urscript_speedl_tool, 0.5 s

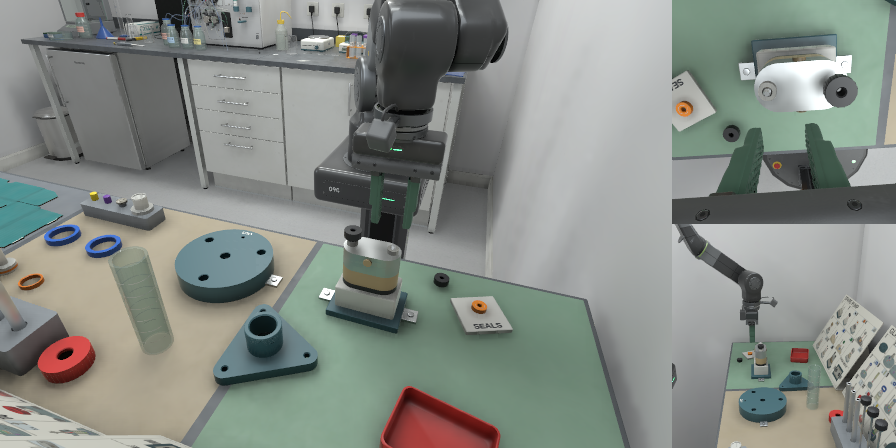R 83 279 459, 0 100 0, -95 0 31, 34. Base. Camera 1279, 1 54 84, 100 -2 0

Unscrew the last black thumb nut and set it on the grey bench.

speedl(in_tool([0.057, 0.083, 0.019, 0.00, 0.00, 0.72]), a=5)
rq_move(177)
set_base([0.000, 0.000, 0.000])
